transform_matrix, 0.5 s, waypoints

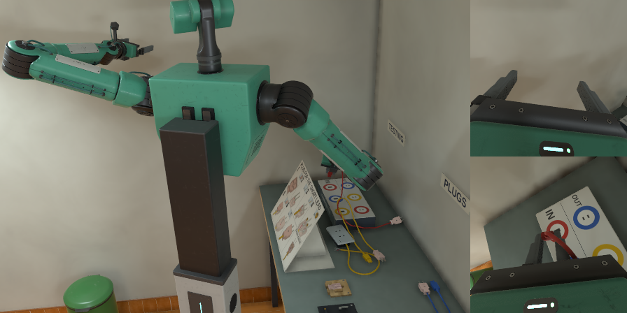R 707 -237 164, 56 28 -78, 20 -96 -20, 21. L 422 500 795, 100 -3 -7, -5 -97 -22, 110. Base. Camera -1217 -631 1165, 83 37 -42, 38 -92 -7
right matrix: 0.806 0.195 0.559 0.707 0.040 -0.960 0.277 -0.237 0.590 -0.201 -0.782 0.164; gripper: 0.021
left matrix: 0.063 -0.047 0.997 0.422 -0.224 -0.974 -0.031 0.500 0.973 -0.221 -0.072 0.795; gripper: 0.110
base: 0.000 0.000 0.000

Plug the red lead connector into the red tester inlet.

right matrix: 0.746 0.427 0.512 0.731 0.348 -0.904 0.247 -0.229 0.568 -0.006 -0.823 0.112; gripper: 0.000
left matrix: 0.062 -0.047 0.997 0.421 -0.224 -0.974 -0.032 0.500 0.973 -0.221 -0.071 0.795
